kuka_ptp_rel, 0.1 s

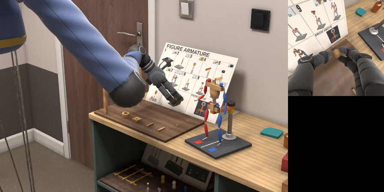R joints 31 28 -65 96 37 -88 147, 811 -181 104, 53 -37 -77, -57 -82 0, 16, tips 0 -21 176, 15 18 178, -15 18 178. Torso joints 921. Base. Camera -439 -1601 825, 56 75 -35, 80 -61 -1

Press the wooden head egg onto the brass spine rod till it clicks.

PTP_REL {A1 0.71, A2 0.89, A3 0.67, A4 2.08, A5 -0.01, A6 -2.32, A7 -0.76}
GRIP(1.0)
SET_thumb({thumb_x 0.0, thumb_y 2.0, thumb_z -2.0})
SET_index({index_x 0.0, index_y -2.0, index_z -1.0})
SET_middle({middle_x 0.0, middle_y -1.0, middle_z -1.0})
